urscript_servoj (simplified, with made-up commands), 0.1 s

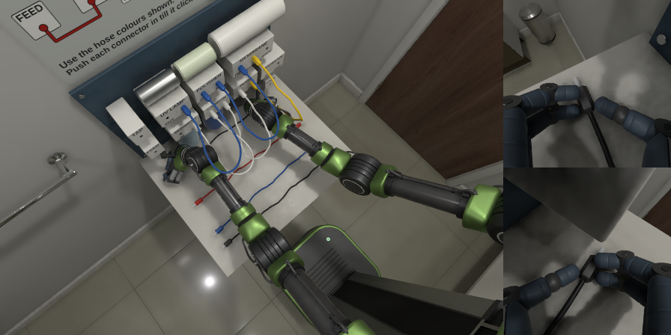R joints -14 42 52 -22 -50 142, 813 -175 8, 32 -65 -69, -77 -60 22, 16, tips 0 -17 130, 12 16 131, -12 16 130. L joints -3 43 51 -21 -50 141, 813 306 8, 20 69 -69, 86 -47 -22, 15, tips 0 17 129, 12 -16 131, -12 -15 130. Torso joints 557. Base. Camera 416 254 991, 20 -20 -96, -65 -76 2
right: servoj([-0.2411, 0.7302, 0.9075, -0.3812, -0.8707, 2.4761])
right: rq_move(223)
right: set_thumb([0.000, -0.017, 0.130])
right: set_index([0.012, 0.016, 0.131])
right: set_middle([-0.012, 0.016, 0.130])
left: servoj([-0.0596, 0.7456, 0.8821, -0.3674, -0.8645, 2.4599])
left: rq_move(225)
left: set_thumb([0.000, 0.017, 0.129])
left: set_index([0.012, -0.016, 0.131])
left: set_middle([-0.012, -0.015, 0.130])
set_torso([0.557])
set_base([0.000, 0.000, 0.0000])

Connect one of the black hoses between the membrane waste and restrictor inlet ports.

right: servoj([-0.2415, 0.7363, 0.8882, -0.3857, -0.8616, 2.4848])
right: set_index([0.012, 0.015, 0.131])
left: servoj([-0.0600, 0.7519, 0.8625, -0.3699, -0.8526, 2.4645])
left: rq_move(224)
left: set_thumb([0.000, 0.016, 0.129])
left: set_index([0.012, -0.015, 0.131])
left: set_middle([-0.012, -0.015, 0.131])
set_base([0.000, 0.000, 0.0002])
